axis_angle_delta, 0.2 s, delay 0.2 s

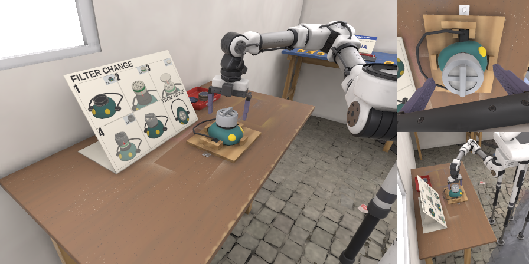R 637 -13 927, 1 0 -100, -97 -25 -1, 110. Base. Camera 299 646 1280, 49 -71 -51, -81 -58 2

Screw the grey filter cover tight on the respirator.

position: -2.0 0.0 8.1; rotation: -0.01 -1.00 -0.01 8.5
base: 0.0 0.0 0.0
